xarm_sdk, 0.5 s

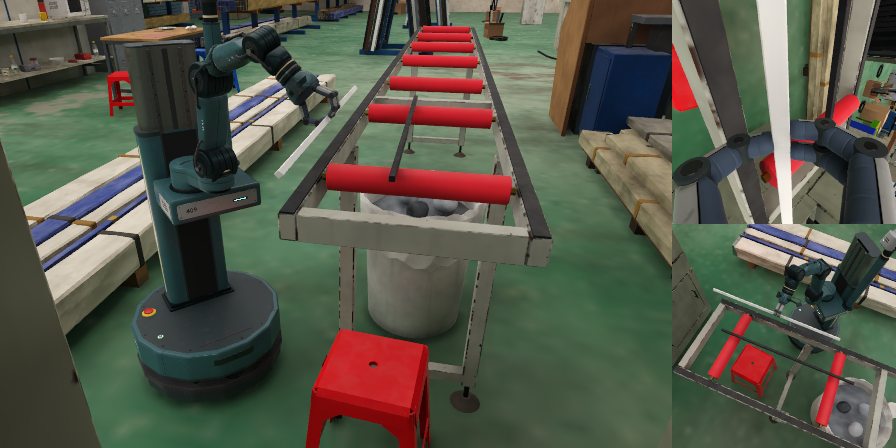R 547 205 1031, 56 46 -69, 49 49 72, 7, tips 0 -13 107, 10 9 109, -10 9 109. Camera 1475 -373 1320, -75 48 -45, 54 84 0
arm.set_servo_cartesian([546.8, 204.6, 1031.1, 133.9, 3.0, 132.3])
arm.set_gripper_position(54)
arm.move_thumb(0.0, -12.5, 107.4)
arm.move_index(9.7, 8.6, 108.9)
arm.move_middle(-9.7, 8.6, 109.0)

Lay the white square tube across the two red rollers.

arm.set_servo_cartesian([515.9, 325.9, 1024.9, 137.7, 3.0, 132.9])
arm.set_gripper_position(0)
arm.move_thumb(0.0, 4.4, 93.5)
arm.move_index(9.7, -5.7, 99.8)
arm.move_middle(-9.7, -5.6, 99.9)
